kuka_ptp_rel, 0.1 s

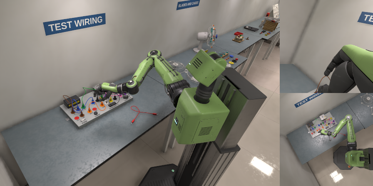R joints -18 94 141 -67 111, 496 -345 230, 61 -6 -79, 71 -39 58, 14, tips 15 26 124, 15 68 125, 6 43 74, -10 40 66. Torso joints 578. Base. Camera 507 554 957, -23 -76 -61, -97 22 9

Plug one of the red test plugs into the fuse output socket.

PTP_REL {A1 -0.01, A2 -0.10, A3 -0.06, A4 -0.08, A5 -0.09}
GRIP(13.6)
SET_base({forward -18.3, left 0.3, turn_left -2.27})
